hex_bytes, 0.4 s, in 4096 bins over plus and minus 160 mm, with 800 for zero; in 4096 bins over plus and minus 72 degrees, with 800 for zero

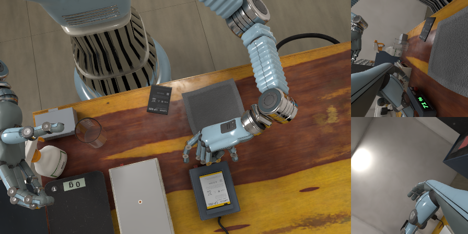R -232 615 76, 98 -12 -13, -12 4 -99, 108, tips 16 23 126, 25 155 127, 7 155 127, -11 156 122, -28 156 103. L 92 919 128, 10 82 -57, 99 -10 2, 73, tips 16 -23 126, 16 -155 127, 7 -69 82, -9 -63 72, -20 -61 63. Camera 979, 0 97 26, 100 0 0

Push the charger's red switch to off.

8008007FF80080080000080080080080080080080080080080080080080080080084180E8BF80080080053B800800800800800800800800800800800800800800800
